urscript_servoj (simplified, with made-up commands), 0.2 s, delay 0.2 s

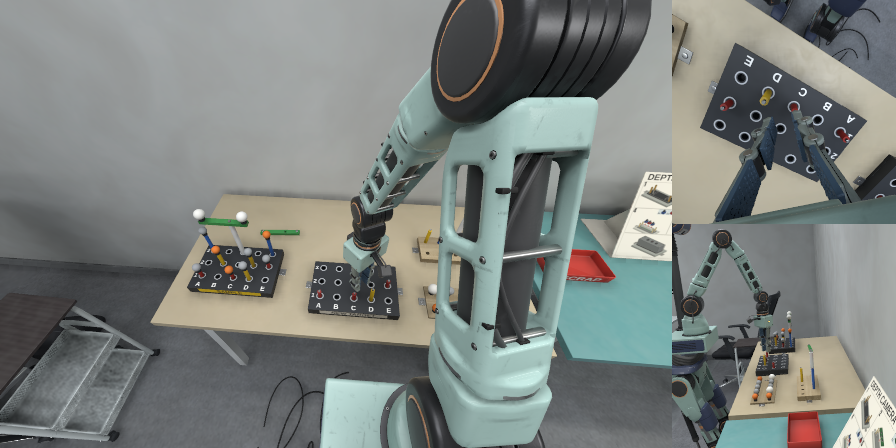R joints -7 26 10 132 -10 23 -19, 369 96 119, 0 0 -100, -70 72 0, 25. Torso joints 422. Base. Camera -1 141 758, 67 5 -74, 7 -100 0
servoj([-0.1225, 0.4470, 0.1666, 2.2989, -0.1768, 0.4085, -0.3341])
rq_move(210)
set_torso([0.422])
set_base([0.000, 0.000, 0.0000])

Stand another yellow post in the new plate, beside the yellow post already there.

servoj([0.0950, 0.4626, 0.1835, 2.1887, -0.1641, 0.5089, -0.5560])
set_base([0.000, 0.000, -0.0001])
